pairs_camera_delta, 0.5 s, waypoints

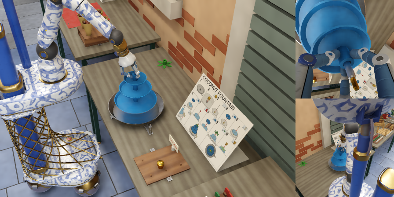R -71 -124 1739, 33 68 66, 93 -35 -10, 23, tips 0 -18 145, 17 10 145, -18 11 145. Base. Camera 2046, 0 -75 -66

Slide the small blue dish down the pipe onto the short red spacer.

position x=+0 y=-10 z=-8 rotation rx=+0.0 ry=+0.0 rz=+0.1 grip=+14 thumb thumb_x=+0 thumb_y=-9 thumb_z=+0 index index_x=+7 index_y=+4 index_z=+0 middle middle_x=-6 middle_y=+3 middle_z=+1
